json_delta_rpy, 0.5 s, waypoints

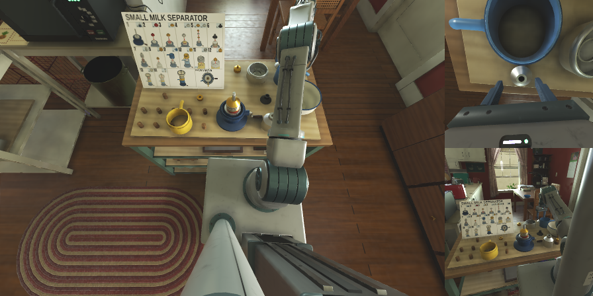R 747 -135 64, 0 0 -100, -21 98 0, 69. Base. Head 3 69. Camera -20 153 678, 36 2 -93, 5 -100 0

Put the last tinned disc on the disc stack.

{"arm": {"position": {"x": -2.0, "y": 6.3, "z": -37.5}, "rotation": {"roll": -0.5, "pitch": 0.1, "yaw": 0.0}}}
